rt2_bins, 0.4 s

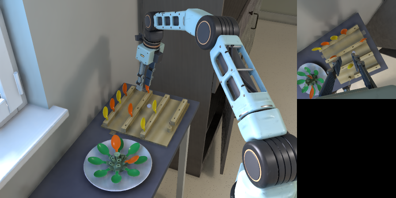R 547 -450 144, 16 5 -99, -26 -96 -9, 40. Base. Camera 81 586 968, 31 -72 -62, -92 -39 0

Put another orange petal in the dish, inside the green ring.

0 131 68 115 107 99 171 180 128 128 128
